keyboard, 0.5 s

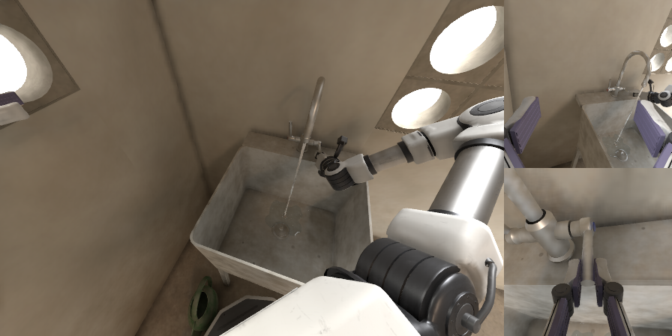R 279 540 547, 8 46 88, 95 23 -20, 13. L -415 177 312, 66 7 75, 75 -15 -65, 96. Camera 1458, 0 75 66, 100 0 0

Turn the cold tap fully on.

R> d1 r6 s3 z35
